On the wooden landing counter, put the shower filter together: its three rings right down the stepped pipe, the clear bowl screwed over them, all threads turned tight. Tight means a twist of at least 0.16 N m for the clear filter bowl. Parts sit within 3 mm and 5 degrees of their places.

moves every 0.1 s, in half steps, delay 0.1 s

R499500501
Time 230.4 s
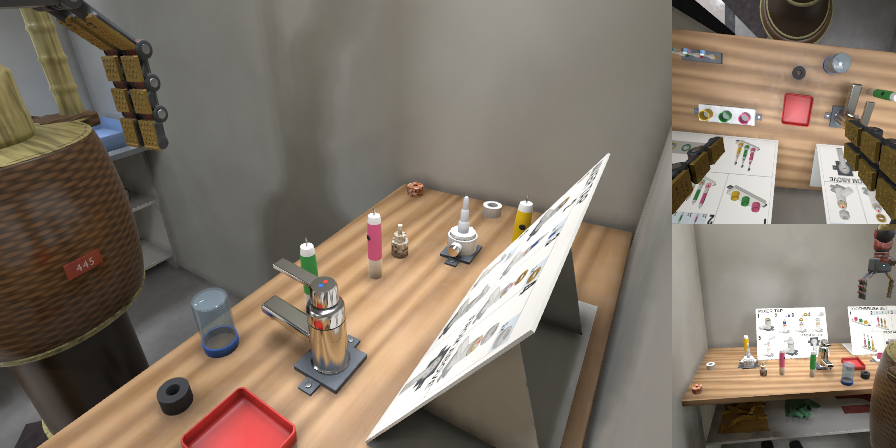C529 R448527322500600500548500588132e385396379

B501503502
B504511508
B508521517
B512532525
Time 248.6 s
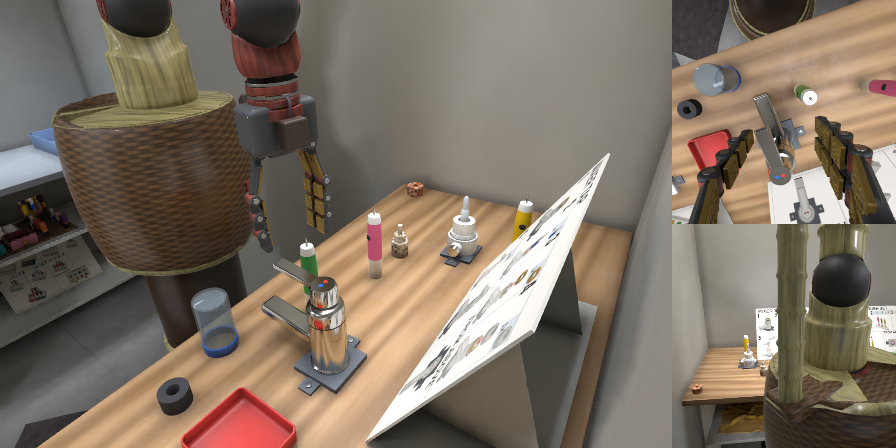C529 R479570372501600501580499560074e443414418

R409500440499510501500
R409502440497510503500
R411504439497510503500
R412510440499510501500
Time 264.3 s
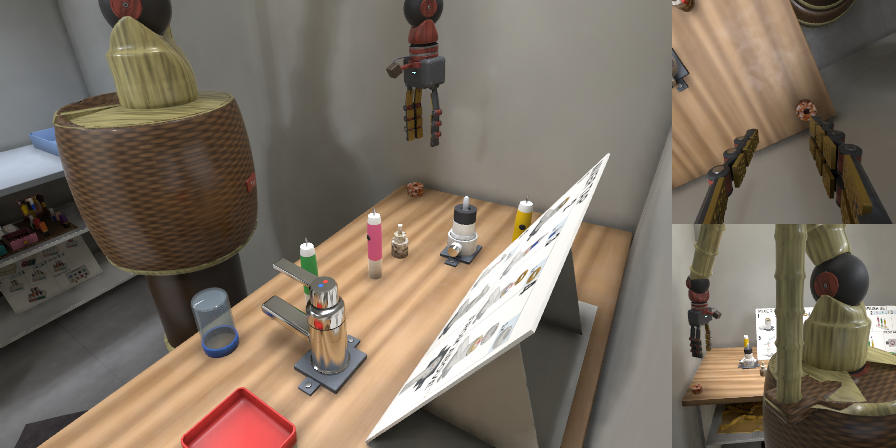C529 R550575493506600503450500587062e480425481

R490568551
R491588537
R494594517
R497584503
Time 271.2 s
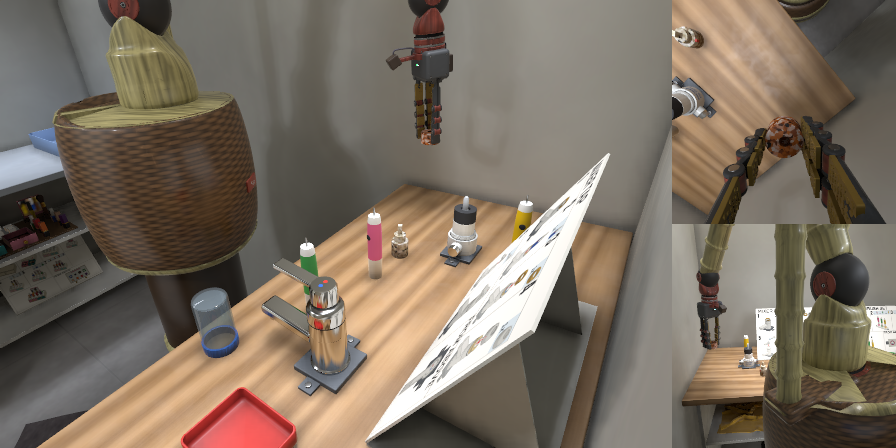C529 R552569479507600501482500598041e478422474

R507498444500534500500
R506498442500536500500
R506500442499536499500
R506500445499534499500
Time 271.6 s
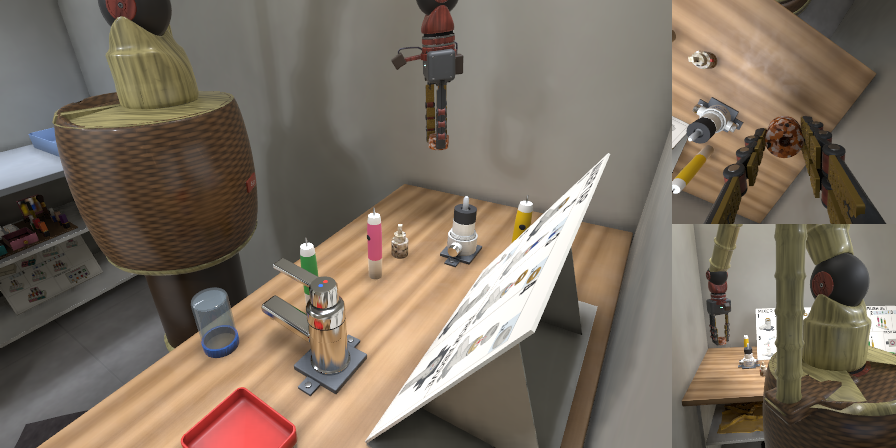C529 R554568467507600500509500600041e479422468

R506500445499534499500
R507500444499534501500
R506502442499534501500
R507504444499536499500
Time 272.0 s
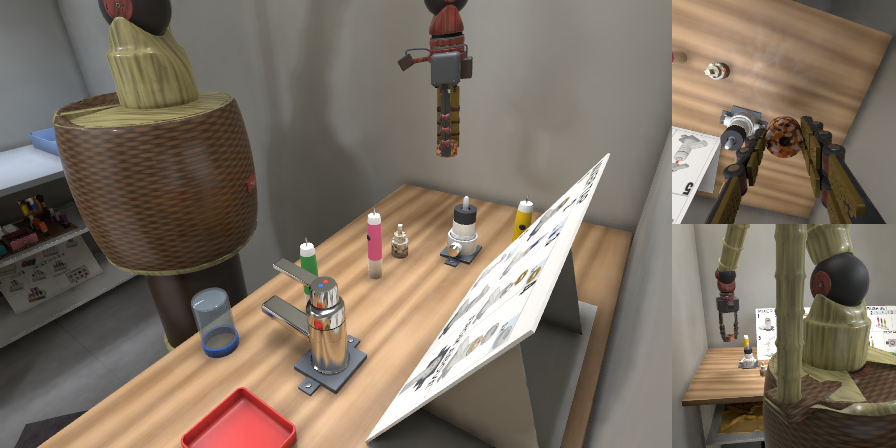C529 R556568454506600498534500594041e480424463

R506504445499534499500
R506504442500530500500
R508508439500524500500
R509516434
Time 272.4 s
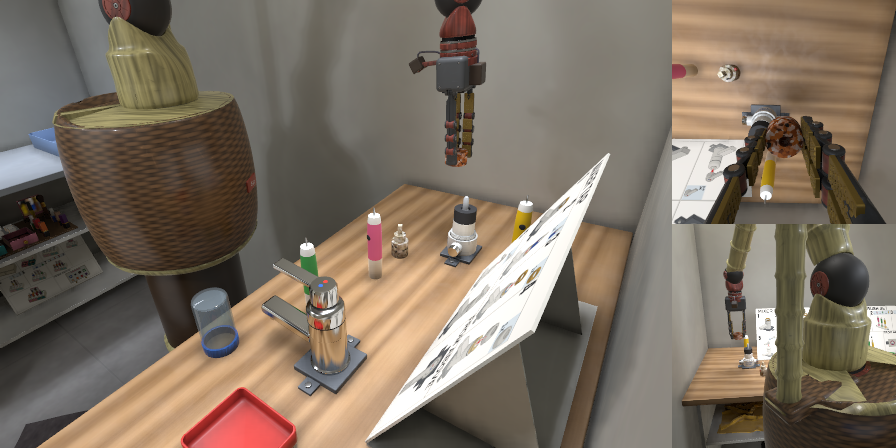C529 R557569442505600496557500582041e481426457

R507520432
R504524452499500499500
R502524476
R497516494
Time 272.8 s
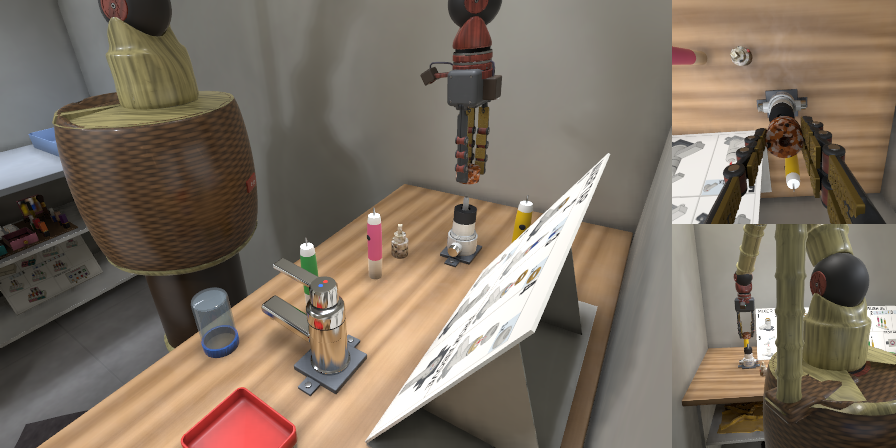C529 R560573429505600496561500579041e484430450

hold
R497500500
hold
hold
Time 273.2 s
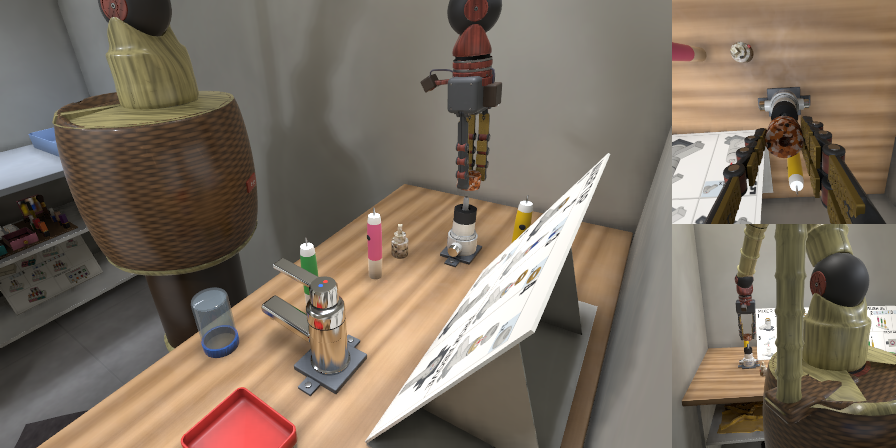C529 R560575428506600496561500579041e485432449

hold
R499498501
hold
R499500501
hold
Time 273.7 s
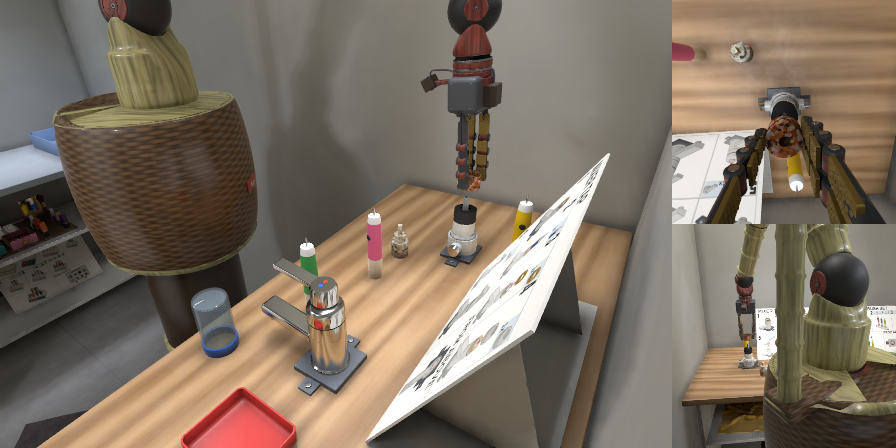C529 R560575428506600496561500579041e485432449

hold
hold
R496514501
R496528501
R496534501
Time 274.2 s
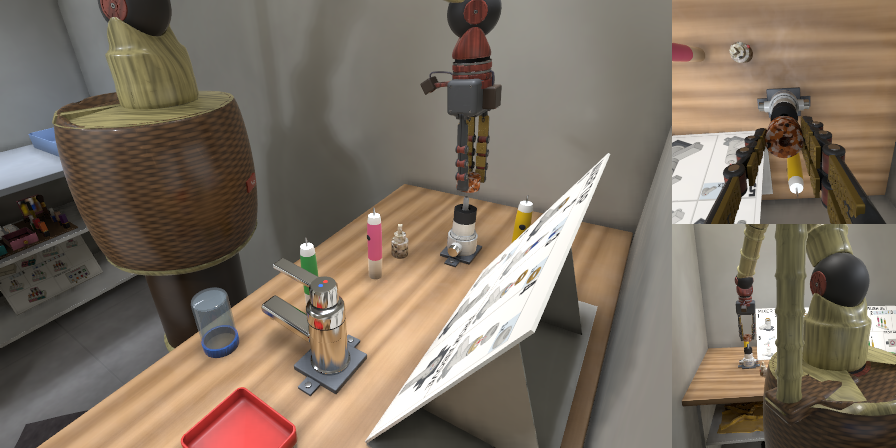C529 R559577428505600496561500579041e485432449

R497532500
R497532500
R497532500
R497526500
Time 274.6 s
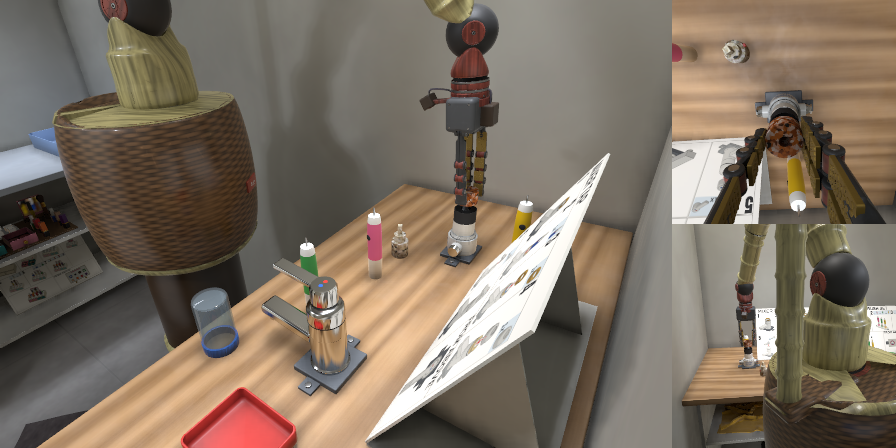C529 R559584428505600496561500579041e488437449

R497518500
R497508500
hold
hold
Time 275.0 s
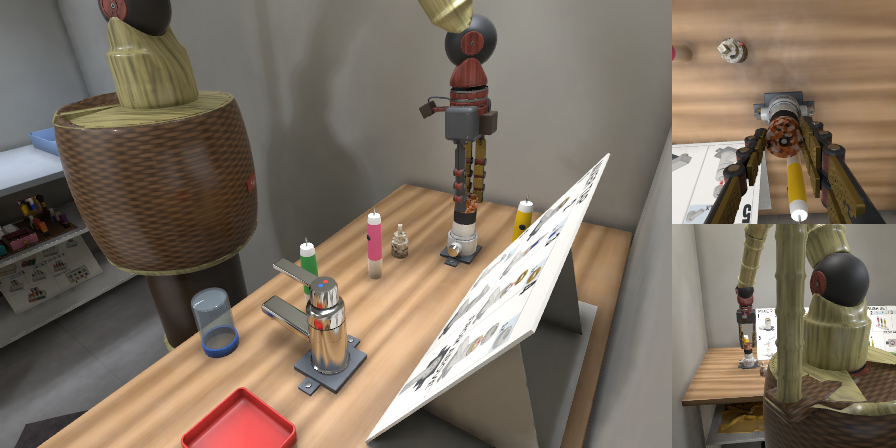C529 R559587428506600496561500579041e489439448

R497506500500500500513
hold
hold
hold
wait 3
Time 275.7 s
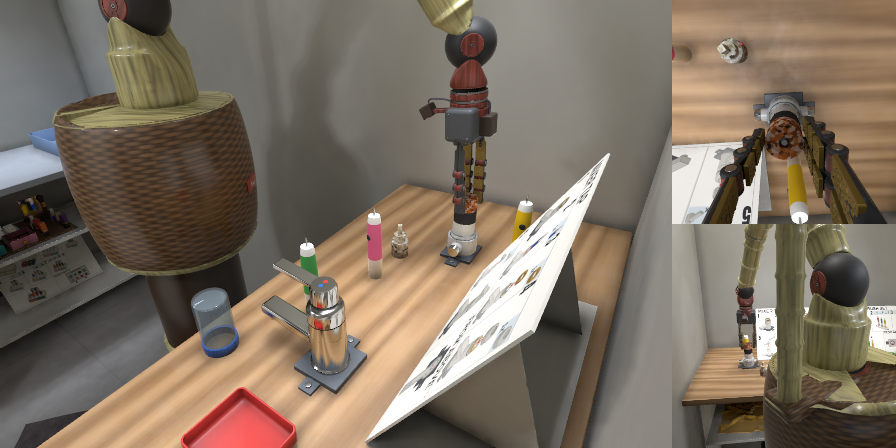C529 R559588428506600496561500579049e489440448

hold
hold
hold
R497482500
R497462500
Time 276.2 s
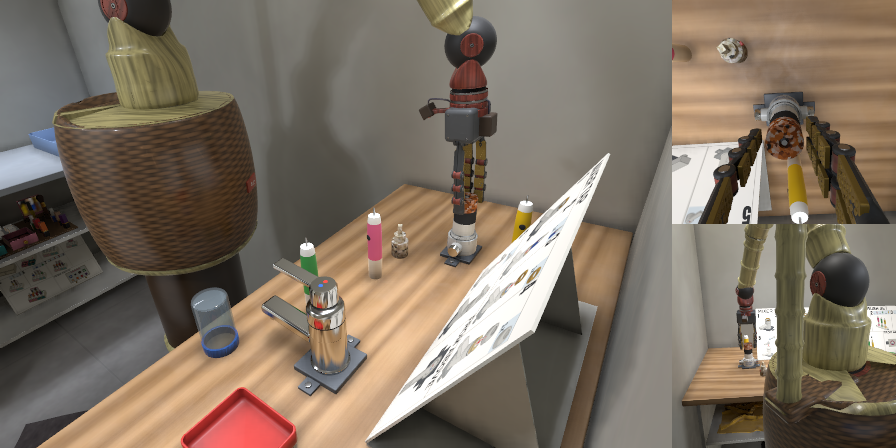C529 R559588428506600496561500579054e489440448

R492442497
R480436491500500500540
R458440479500500500540
R433454467501498501540
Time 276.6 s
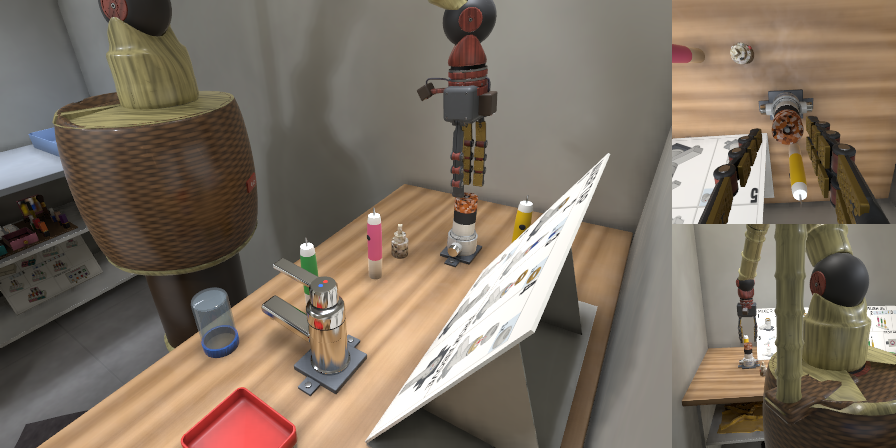C529 R558577427506600496561500579054e484432449

R415474457500496503540
R406488451500494503540
R404496451501492504540
R402498452501492504535
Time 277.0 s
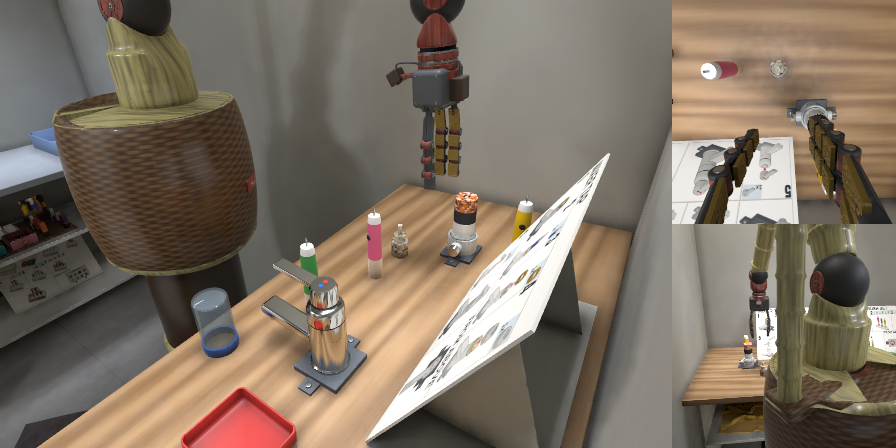C529 R541570419506600496559500581065e473422445

R402502452500492503500
R404502451500492503500
R401502451501492504500
R404500451500492503500
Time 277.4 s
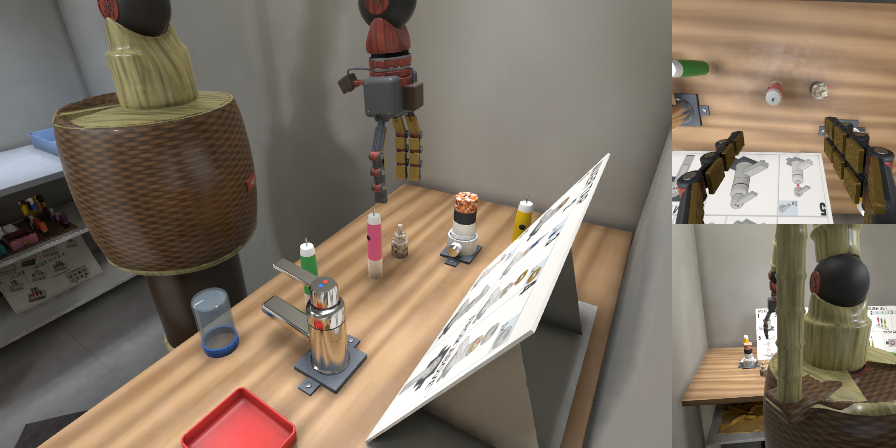C529 R520570408504600497553500585100e462417439

R402500452500492503500
R402500452500492503500
R404500451500492503500
R404502451500492503500
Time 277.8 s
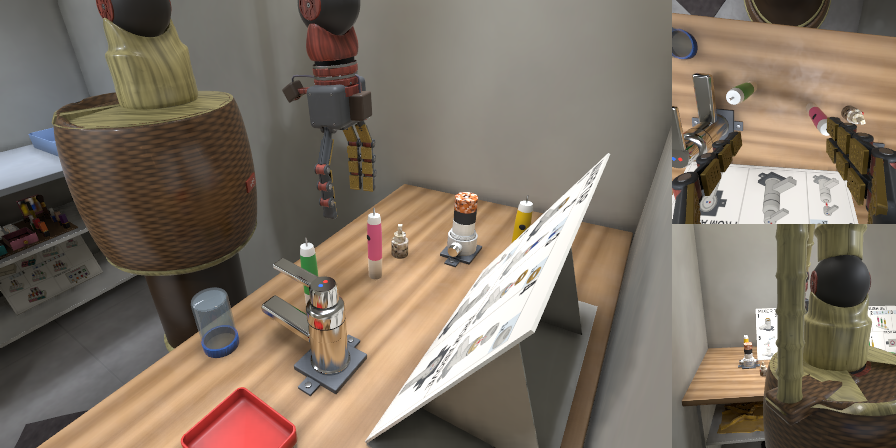C529 R499570397504600499548500588100e452413433

R402502452501492504500
R402502452500490506500
R404500451498490504500
R404502451500492503500
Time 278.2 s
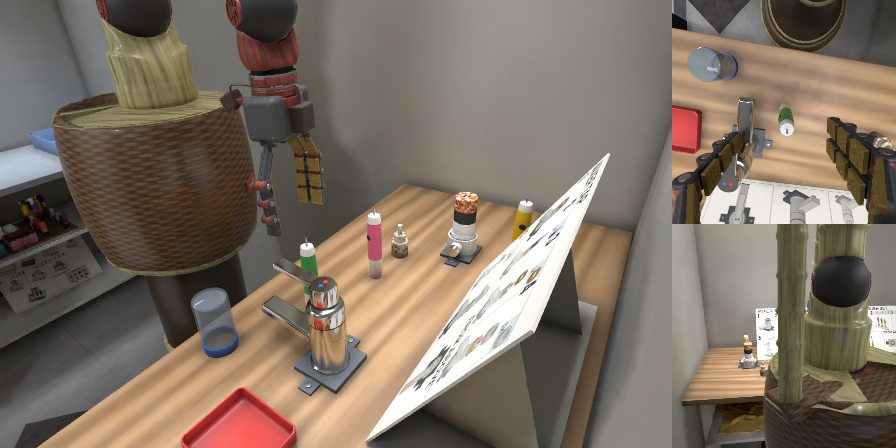C529 R478570386502600500542499591100e441411427

R404504451500492503500
R405510453498492504500
R415520457
R429534463
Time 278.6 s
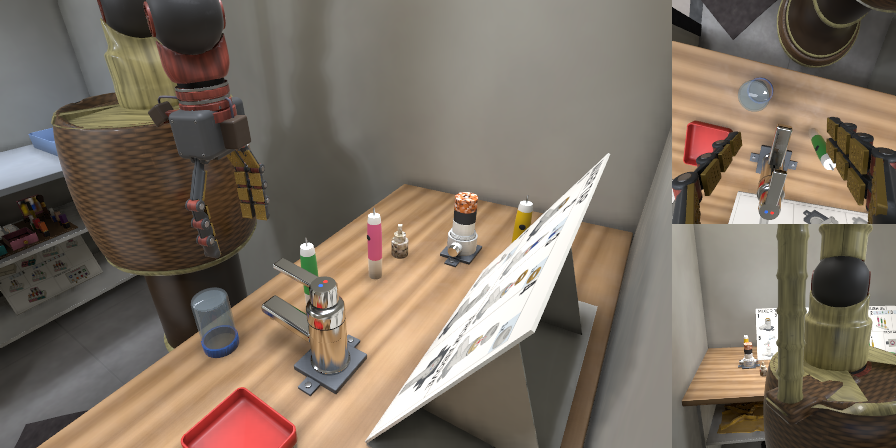C529 R457571376501600501536499593100e431411420

R454548478
R478558491
R493552498
R500538500
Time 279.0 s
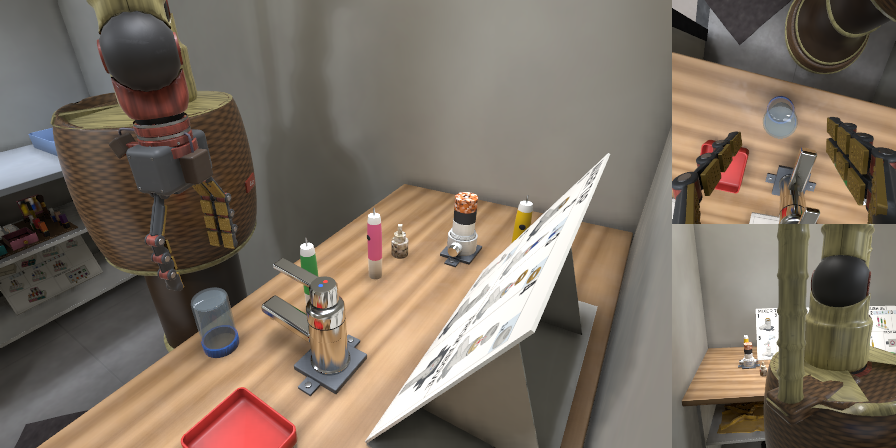C529 R447580370500600501535499594100e429417411

R500520503
R497506503
hold
hold
